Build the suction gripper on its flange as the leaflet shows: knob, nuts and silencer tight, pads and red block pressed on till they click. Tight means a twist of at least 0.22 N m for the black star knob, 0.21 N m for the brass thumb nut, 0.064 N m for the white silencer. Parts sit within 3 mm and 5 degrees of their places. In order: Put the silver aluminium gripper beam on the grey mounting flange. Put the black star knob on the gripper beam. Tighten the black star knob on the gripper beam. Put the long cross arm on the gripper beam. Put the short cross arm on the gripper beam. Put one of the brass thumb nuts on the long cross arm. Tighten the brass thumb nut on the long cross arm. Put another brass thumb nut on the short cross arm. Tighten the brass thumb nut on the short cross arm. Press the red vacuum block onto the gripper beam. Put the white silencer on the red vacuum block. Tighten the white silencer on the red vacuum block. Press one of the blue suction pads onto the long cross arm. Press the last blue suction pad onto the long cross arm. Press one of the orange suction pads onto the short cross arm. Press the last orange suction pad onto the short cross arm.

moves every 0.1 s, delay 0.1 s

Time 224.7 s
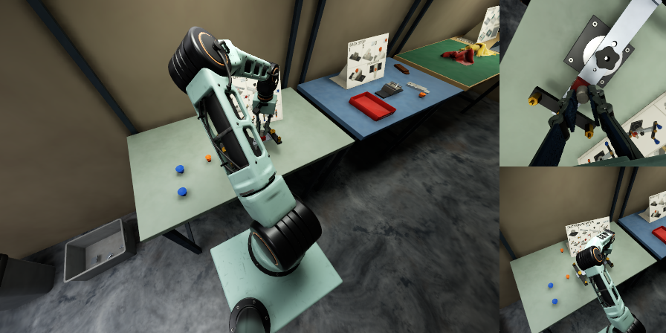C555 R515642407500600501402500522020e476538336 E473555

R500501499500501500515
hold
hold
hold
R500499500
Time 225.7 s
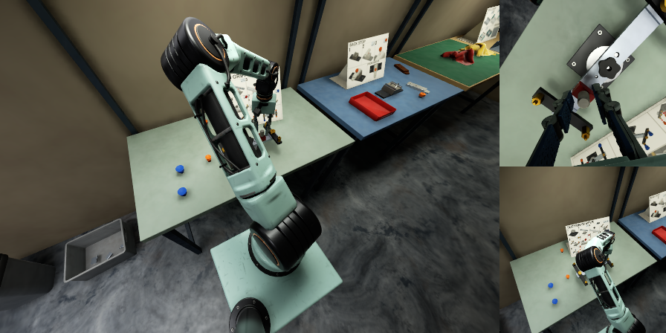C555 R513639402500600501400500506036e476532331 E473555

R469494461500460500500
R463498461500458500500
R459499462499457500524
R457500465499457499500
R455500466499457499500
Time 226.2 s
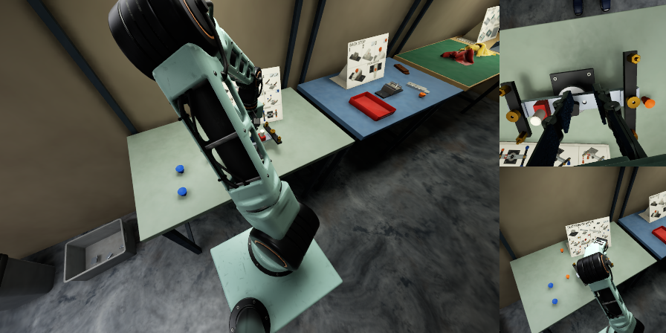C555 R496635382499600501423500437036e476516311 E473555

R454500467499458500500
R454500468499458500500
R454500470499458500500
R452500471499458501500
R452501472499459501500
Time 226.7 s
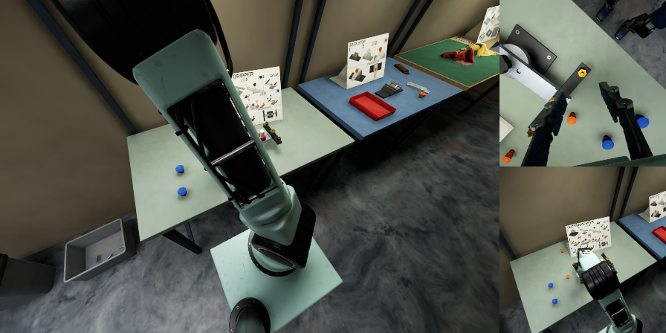C555 R470635364500600501495501400060e479509296 E473555

R451504472499458500500
R452511472499458500500
R451519472499458501500
R452529475500458501500
R454536476500459501500
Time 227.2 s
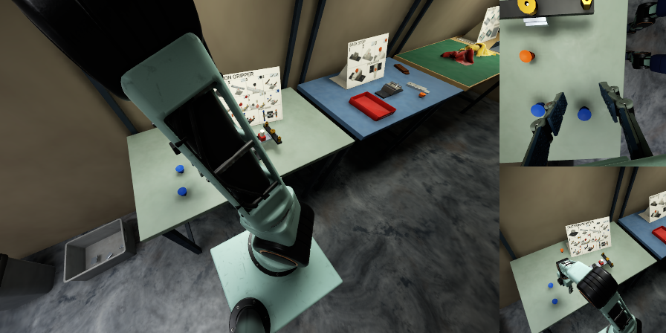C555 R443640348500600500569500428060e475510292 E473555

R461536479499463501500
R469532484499468501500
R479523490500478501500
R488514494500487501500
R495506497500494501500
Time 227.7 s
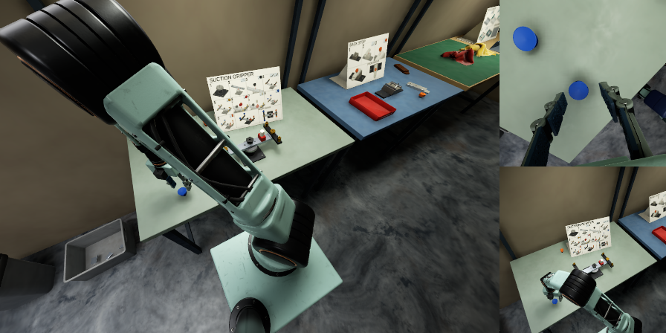C555 R424657338501600500599499484060e462520297 E473555

R499501500
hold
hold
R500503500
R500506500
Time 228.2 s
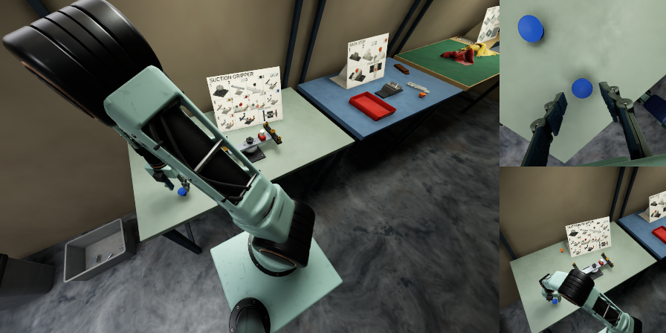C555 R422659337500600500599500490060e461521297 E473555

R500510501
R500513501
R500515500
R499515500
R500512500
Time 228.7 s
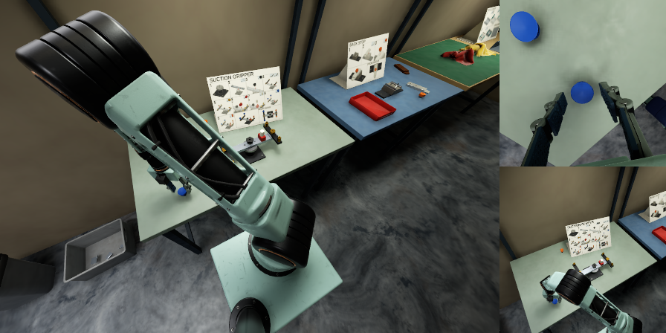C555 R422665337500600500599500490060e458524299 E473555

R500509500
R500505500
R500503500
hold
hold
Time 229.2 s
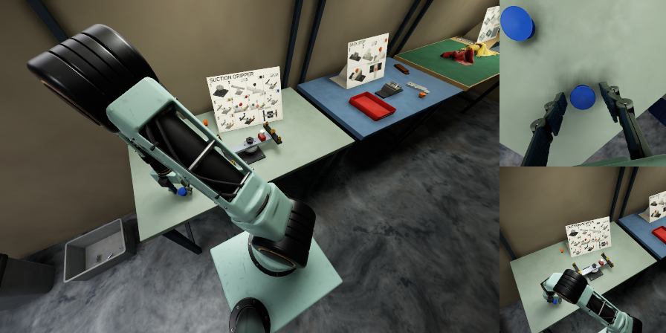C555 R422669337500600500599500489060e456527301 E473555

R500500500500500500460
R500500500500500500460
R500500500500500500460
R500500500500500500460
R500500500500500500490
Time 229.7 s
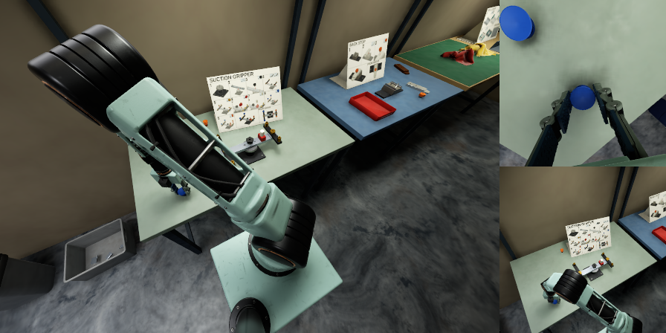C555 R422669337500600500599500489038e456527301 E473555

R500500500500500500490
R500499500500500500490
R500499500500500500490
R500500500500500500490
R500500500500500500490
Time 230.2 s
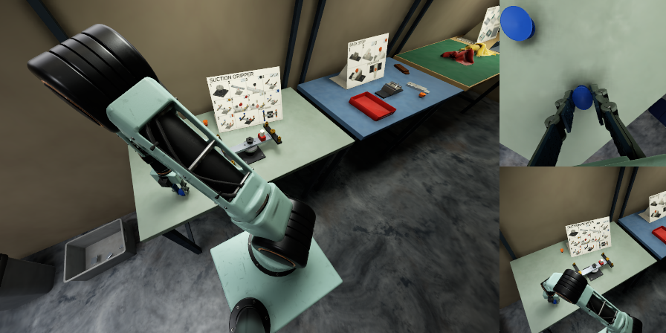C555 R422669337500600500599500489028e456527301 E473555

R500500500500500500490
R500500500500500500490
R500500500500500500490
hold
hold
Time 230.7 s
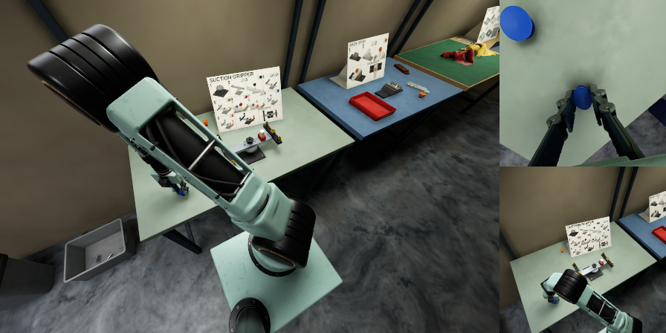C555 R422669337500600500599500489025e456527301 E473555

R504496502
R509491504
R518482508
R526474511
R535466515e530475497
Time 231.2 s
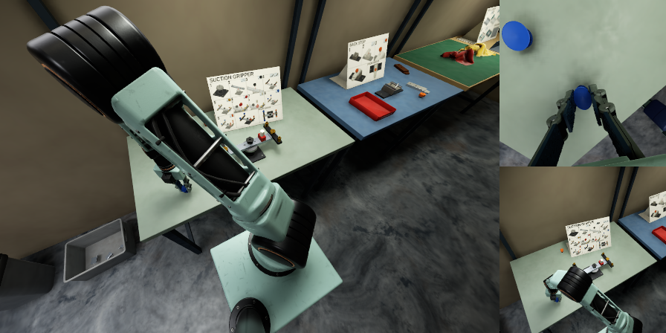C555 R428663340500600501599500490025e460523301 E473555

R542462518e534474495
R546460520
R548461522
R549464522
R549469521
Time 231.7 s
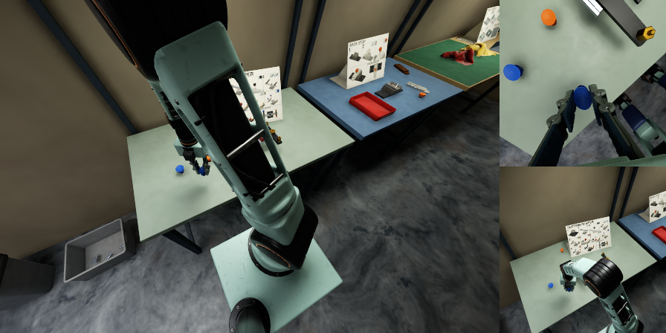C555 R449644349499600501599501489025e480509299 E473555

R548477521
R544486520
R536494517
R530498514
R520503509
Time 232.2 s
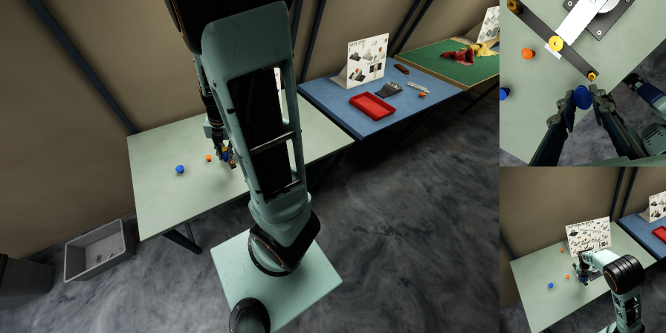C555 R476633361499600500599501489025e494504299 E473555

R512505505
R505504503
hold
hold
hold
hold
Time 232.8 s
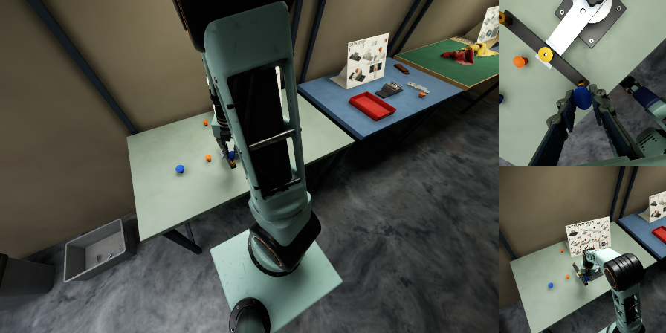C555 R480635363500600500599500489025e495504301 E473555

hold
R500501500
R499503500
R499505500
R500505500
R500505499
R500506499
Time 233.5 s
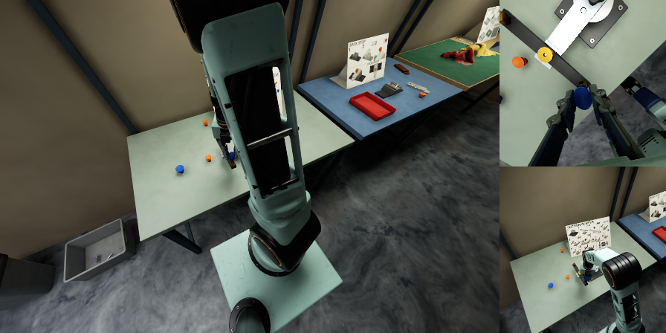C555 R480637363500600500599500489025e494505302 E473555

R500506500
R500506500
R500508500500500500490
R500508500500500500490
R500505500499500500490
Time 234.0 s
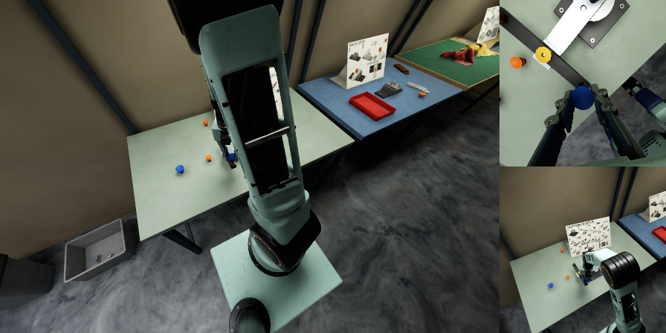C555 R480639363500600500599500489030e493506303 E473555

R500504500500500500490
R500503500500500500490
R500503500500500500490
R500504500500500500490
R500503500500500500490
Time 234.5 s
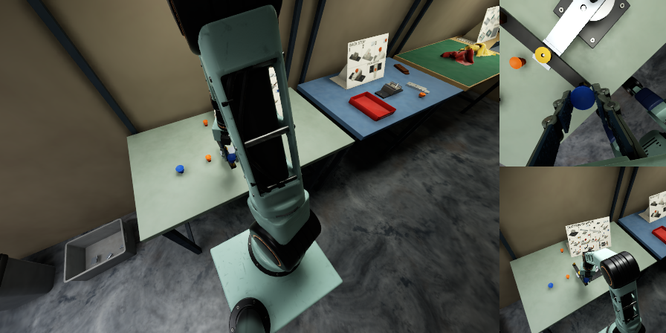C555 R480639363500600500599500489035e493506304 E473555

hold
hold
R500505500
R500506500
R500509500
R500511500
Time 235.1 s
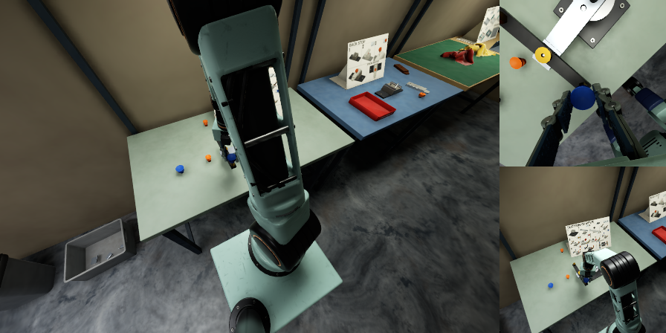C555 R480639363500600501599500489037e493506304 E473555

R500512500
R500513500
hold
hold
R500509500
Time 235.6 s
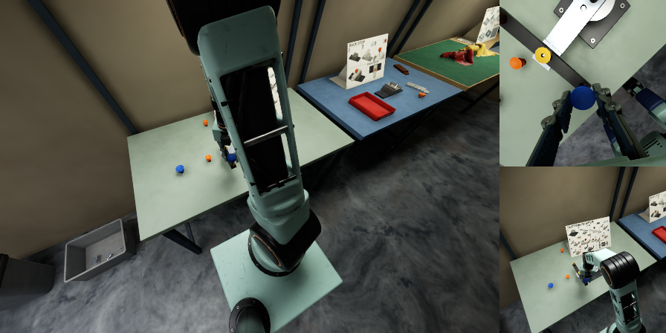C555 R480640364500600501599500489037e492506305 E473555

R500505500
R500501500
R500498500
R500497500
hold
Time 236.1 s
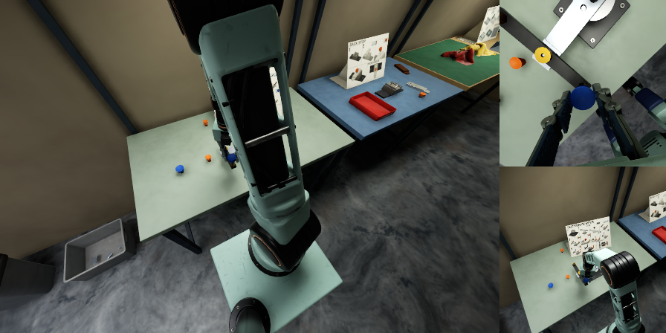C555 R480639363500600500599500489037e493506303 E473555

hold
R500497500500500500517
hold
hold
hold
R500499500
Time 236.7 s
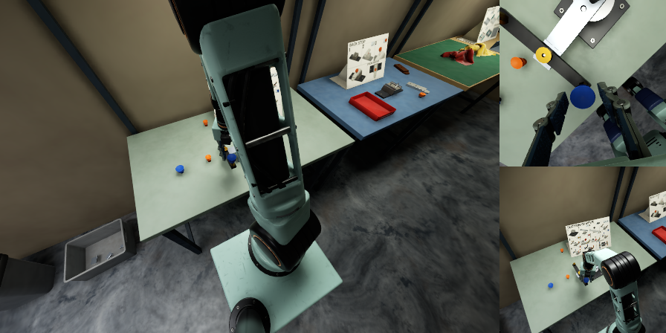C555 R480639363500600501599500489054e493505303 E473555

R500495499
R499488500500499500500
R498480500
R493477501500498500500
R485479502500496500500
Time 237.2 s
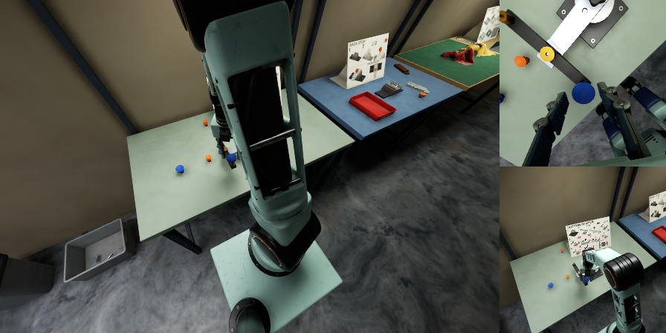C555 R480633363500600500599500490054e496504300 E473555

R475485502499494500500
R465492503499492500500
R458500504500490500506
R452505504500490500500
R450511505500490500500
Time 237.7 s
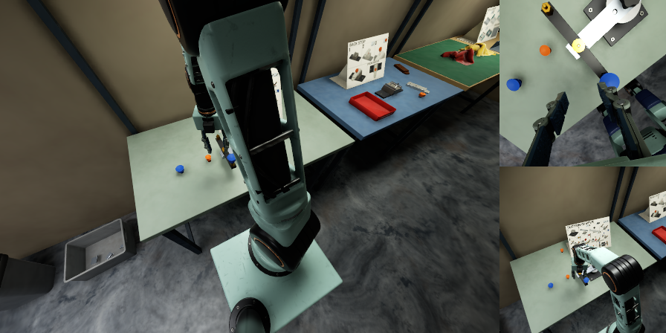C555 R464627364500600500600500503056e492504299 E473555

R448519505500489500500e467518513
R447528505500489501500
R448535504501490501500
R450538505501490501500
R451539505501489501500
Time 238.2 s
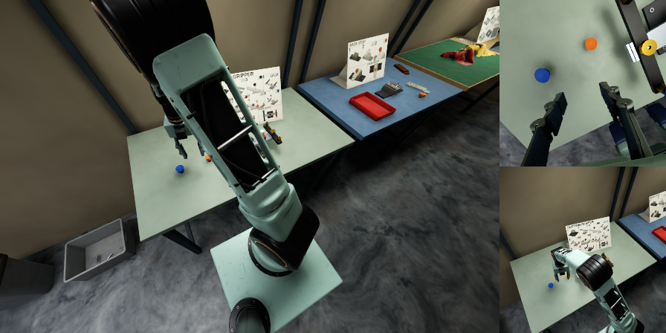C555 R436638367501600500597499523060e474516308 E473555

R457537504501490501500
R466532503501492501500
R475524503500494502500
R484516503500496502500
R493508502501498501500
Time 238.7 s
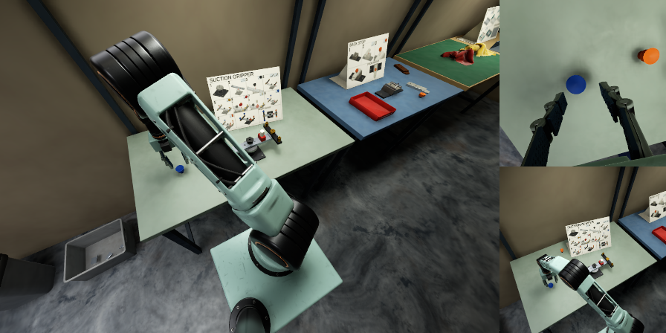C555 R414657368501600500592499539060e459533316 E473555

hold
R500500500
hold
hold
R500502501
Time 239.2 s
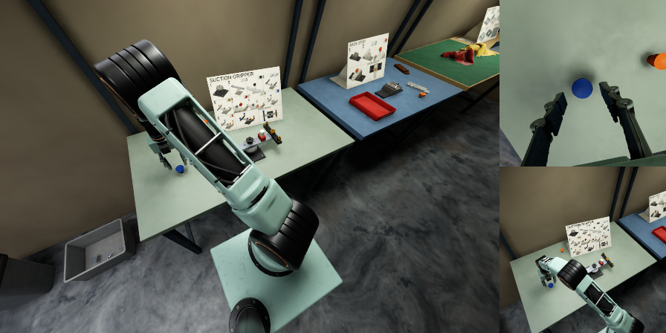C555 R412659369500600500591500540060e458535316 E473555

R500505501
R500510500
R499514500
R499516500
R500515500
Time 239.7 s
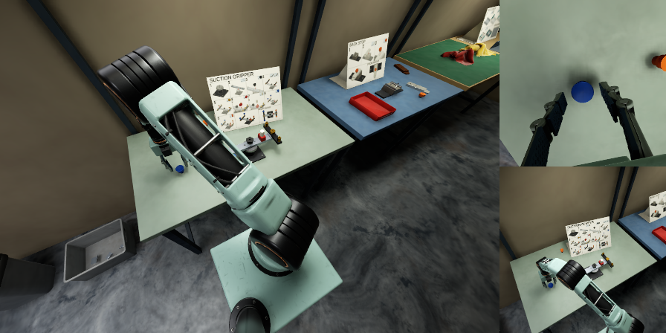C555 R412664369500600500591500540060e457537318 E473555

R500512500
R500509500
R500505500
R500503500
hold
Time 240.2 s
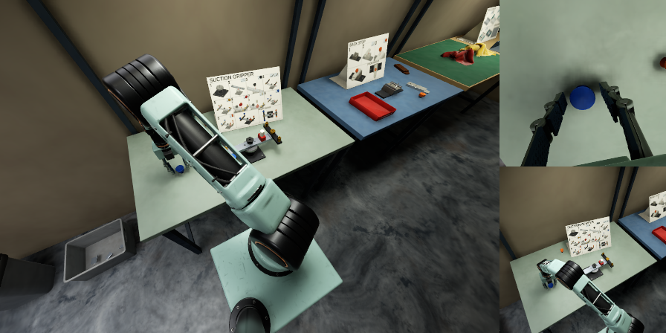C555 R412669369500600500591500540060e455541319 E473555

R500500499500499500460
R500500499500499500460
R500500500500500500460
R500500500500500500460
R500500500500500500462
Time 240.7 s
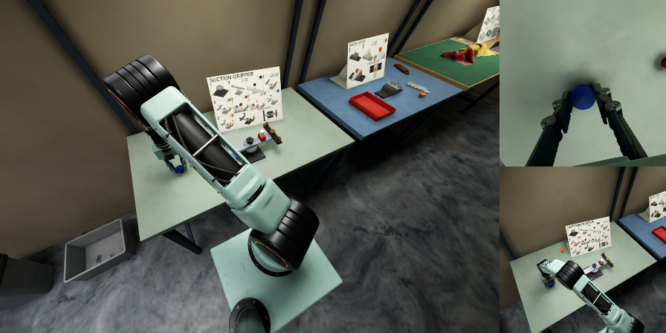C555 R412669369500600500591500541037e455541319 E473555

hold
hold
hold
hold
hold
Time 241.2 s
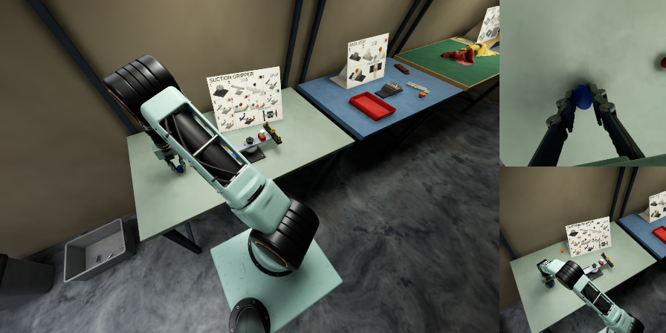C555 R412669369500600500591500541025e455541319 E473555

hold
R503496503
R508491506
R514483510
R520476515
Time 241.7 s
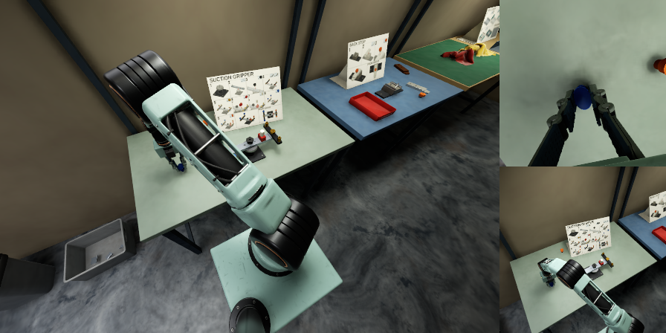C555 R414666370500600500591500541024e456539319 E473555

R528469521
R535465525
R539461529
R540462529
R541464531
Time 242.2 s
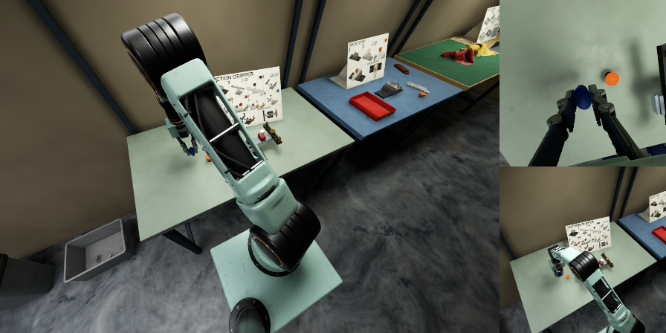C555 R432648383499600501591500541024e469529322 E473555

R541468531
R539474529
R535482526e514498508
R530490523e510501508
R523497518
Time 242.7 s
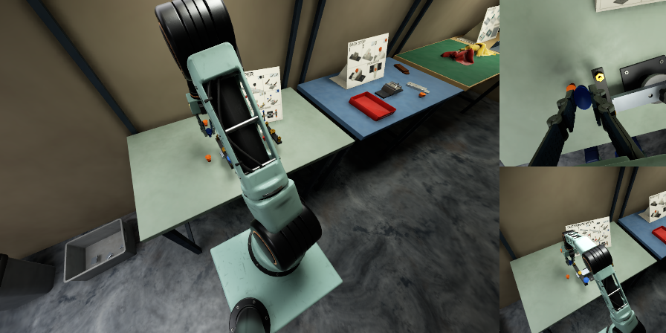C555 R453633399500600500591500541024e481523326 E473555

R516503512
R509505507
R504504503
hold
hold
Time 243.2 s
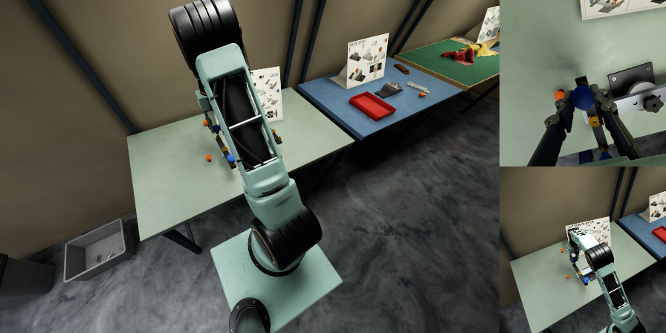C555 R460634404500600500591500541030e484525329 E473555

hold
R499501500
hold
R500503499
R500504499
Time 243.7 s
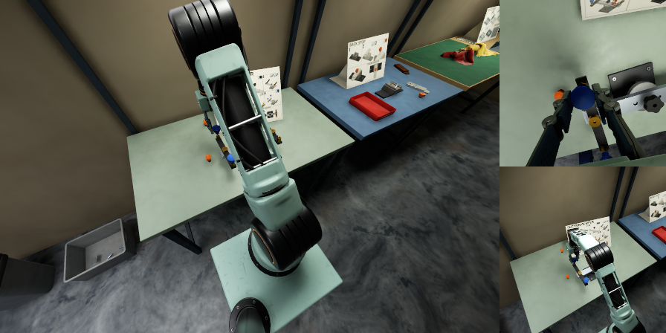C555 R459635404500600500591500541035e483525329 E473555

R500505500
R500505500
R500505500
R500506500
R500506500
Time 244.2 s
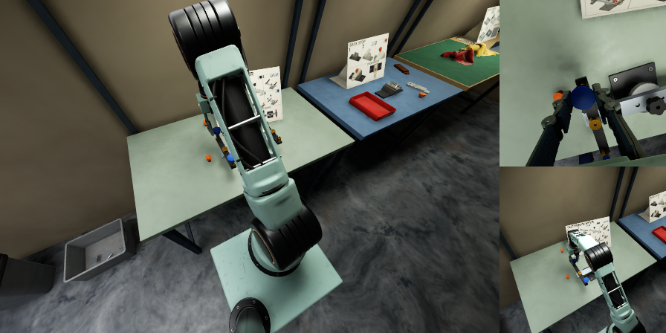C555 R459638404500600500591500541036e483526330 E473555

R500506500
R500504500
R500504500
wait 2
R500505500
R500507500
R500509500
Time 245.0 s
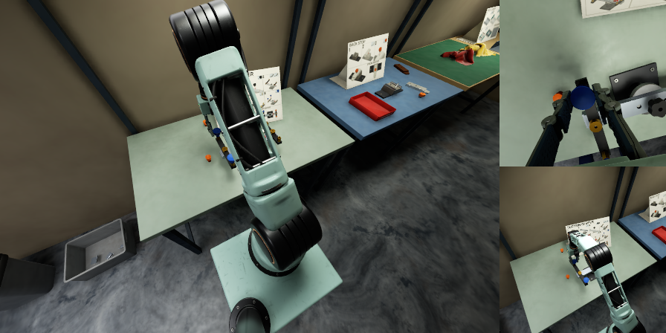C555 R459639404500600501591500541036e483527331 E473555

R500511500
R500513500
R500514500
hold
hold
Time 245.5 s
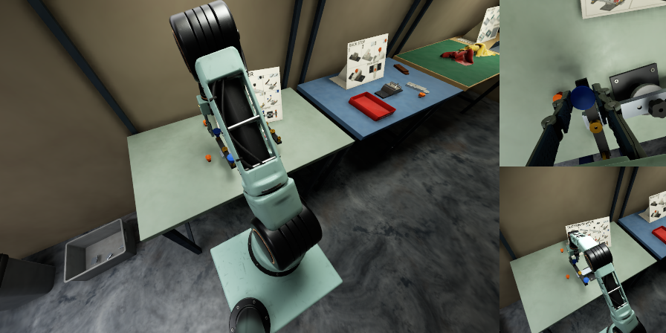C555 R459639404500600501591500541036e482527332 E473555

R500509499
R500505499
R500501499
R500498500
R500497500
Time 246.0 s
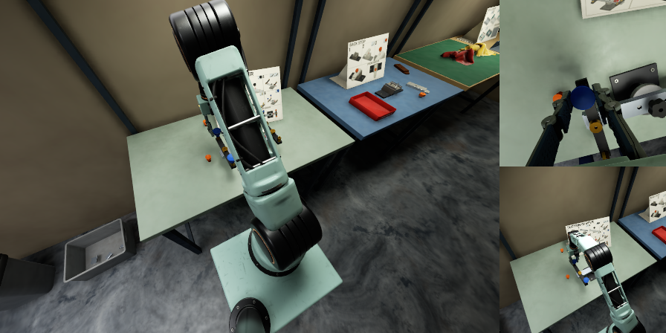C555 R459639404500600501591500541036e483526330 E473555

hold
hold
R500497500500500500517
hold
hold
hold
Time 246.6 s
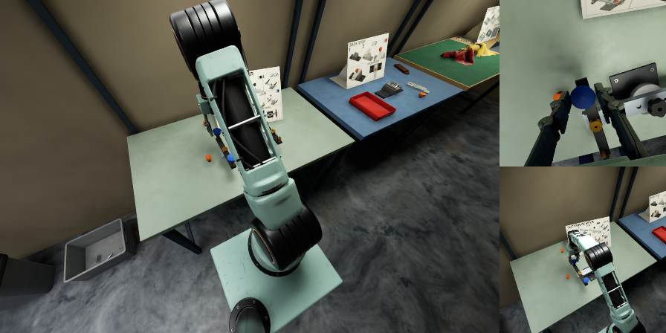C555 R459638404500600500591500541049e483526330 E473555

R500499499
R500495499
R501489498
R502484495
R503484489
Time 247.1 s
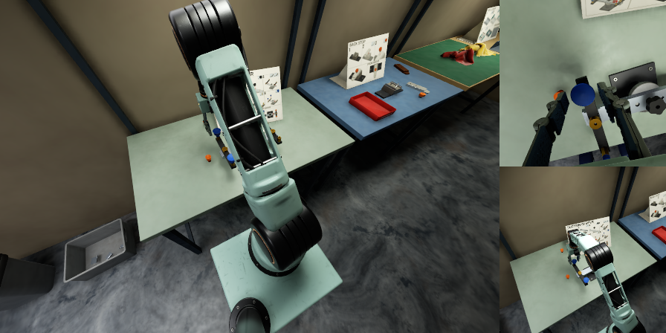C555 R460636403500600500591500541053e484525329 E473555

R503491482
R501500476500500500496
R496508471
R487517473
R477526480
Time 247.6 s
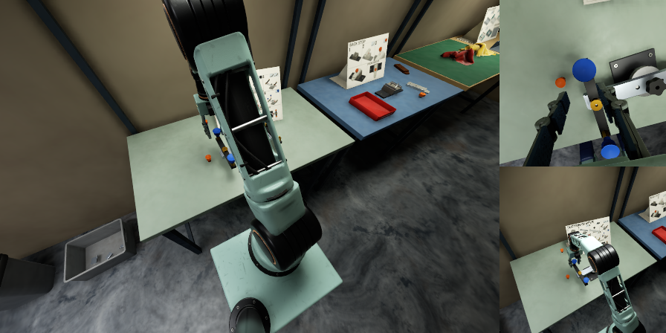C555 R460633392500600501591500541049e485518321 E473555

R473534488
R475537496
R480536500
R486531501
R492524501
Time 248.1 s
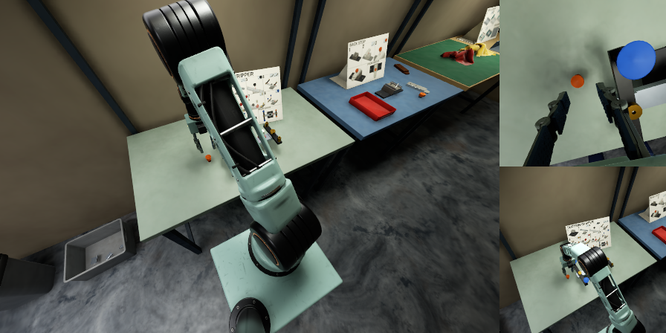C555 R447651387500600500591500541049e476526325 E473555

R497515500
R500508500
hold
hold
hold
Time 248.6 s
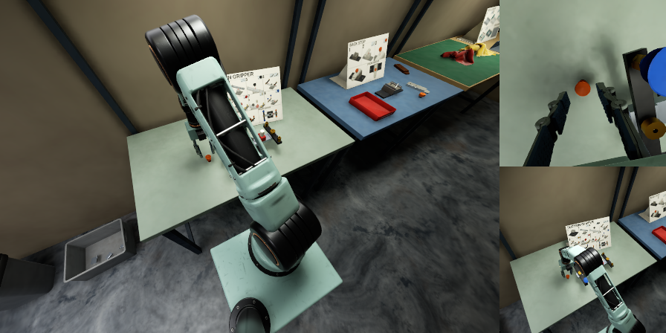C555 R445659387500600500591500541049e473530328 E473555

R500503500
R500506500
R500510500
R500514500
R500516500
R500516500
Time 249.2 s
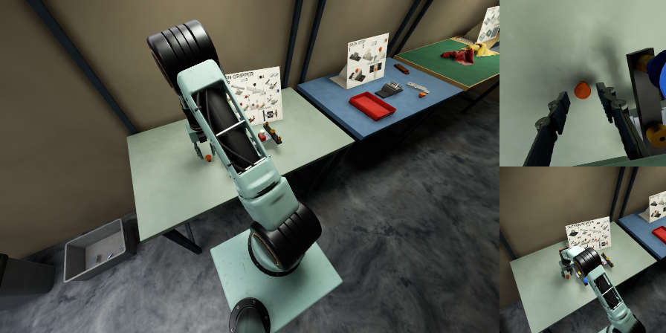C555 R445663387500600500591500541049e473533330 E473555

R500513500
R500509500
R500505500
R500502500
hold
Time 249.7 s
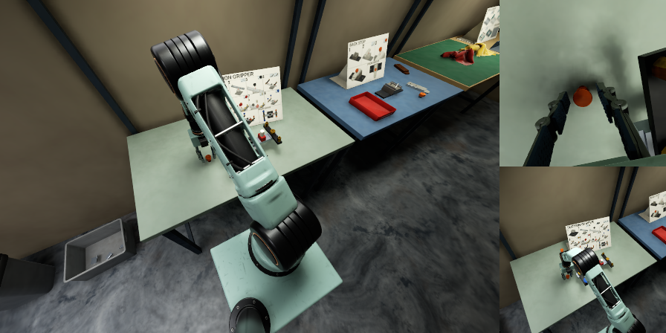C555 R445669387500600500591500541049e471536332 E473555

R500500500500500500460
R500500500500500500460
R500500500500500500460
R500500500500500500460
hold
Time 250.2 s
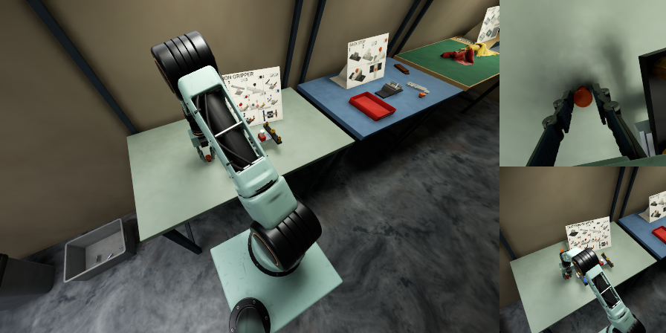C555 R445669387500600500591500541028e471536332 E473555

hold
hold
hold
hold
hold
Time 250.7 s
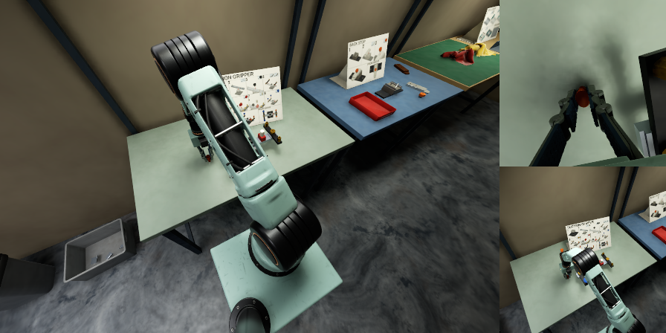C555 R445669387500600500591500541018e471536332 E473555

R500496500
R500490500
R501481500
R502473500
R506465501
